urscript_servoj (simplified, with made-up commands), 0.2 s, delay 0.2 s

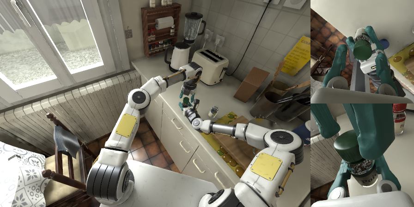R joints 42 76 57 112 -24 -41 131, 583 -23 70, 85 48 -21, 49 -87 0, 37. L joints 6 74 79 51 109 -91 -151, 573 -27 136, 0 -1 -100, -27 -96 1, 54. Torso joints 704. Camera 20 19 693, 63 17 -76, 26 -97 0
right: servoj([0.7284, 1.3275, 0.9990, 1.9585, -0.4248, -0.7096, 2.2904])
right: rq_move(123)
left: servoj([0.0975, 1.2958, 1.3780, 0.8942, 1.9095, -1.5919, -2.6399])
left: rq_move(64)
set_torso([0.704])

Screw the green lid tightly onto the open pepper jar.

right: servoj([0.6715, 1.3457, 1.0051, 1.8833, -0.4069, -0.6799, 2.2884])
right: rq_move(153)
left: servoj([0.0152, 1.1898, 1.3524, 0.6885, 1.9792, -1.7319, -1.9340])
